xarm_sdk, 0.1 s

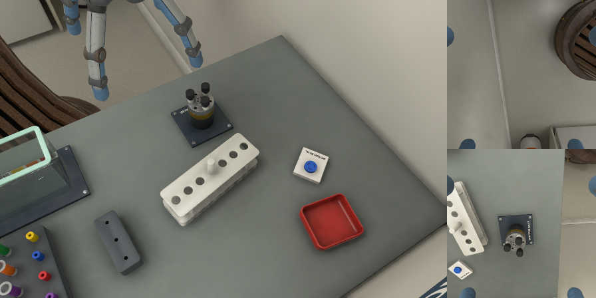R 632 -74 276, 0 0 -100, 0 100 0, 195, tips 0 -110 179, 109 0 179, 0 109 179, -109 0 179. L 468 356 239, 0 0 -100, 0 -100 0, 195, tips 0 110 179, 110 0 179, 0 -110 179, -110 0 179. Base. Camera 904 -450 688, -14 48 -86, 95 31 2
right.set_servo_cartesian([632.1, -73.7, 275.8, -179.9, -0.2, 180.0])
right.set_gripper_position(850)
right.move_thumb(0.0, -109.6, 178.9)
right.move_index(109.4, 0.0, 179.0)
right.move_middle(0.0, 109.4, 179.0)
right.move_ring(-109.4, 0.0, 179.0)
left.set_servo_cartesian([467.7, 356.4, 239.5, 179.7, 0.0, 0.0])
left.set_gripper_position(850)
left.move_thumb(0.0, 109.8, 178.8)
left.move_index(109.9, 0.0, 178.8)
left.move_middle(0.0, -109.8, 178.8)
left.move_ring(-109.8, 0.0, 178.8)
base.move(0.0, 0.0, 0.0)

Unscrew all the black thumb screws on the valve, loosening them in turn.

right.set_servo_cartesian([632.5, -73.9, 275.6, -179.9, -0.1, 180.0])
left.set_servo_cartesian([468.2, 356.3, 239.3, 179.8, -0.1, 0.0])
base.move(33.9, -24.6, 6.2)
